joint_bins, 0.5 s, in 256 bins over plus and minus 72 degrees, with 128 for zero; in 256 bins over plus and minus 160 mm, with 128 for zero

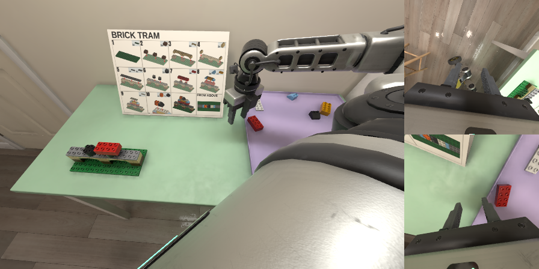R joints 60 88 -73 124 -98 80 43, 317 -365 75, 0 0 -100, -11 -99 0, 46. L joints 67 102 -63 128 96 -91 89, 279 400 171, 0 0 -100, 88 -48 0, 46. Torso joints 354. Base. Head -37 53. Camera 99 -45 459, 48 -37 -80, -60 -80 0

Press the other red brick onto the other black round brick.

121 147 123 116 135 111 117 107 128 128 128 128 128 128 128 107 128 128 128 128 128 128
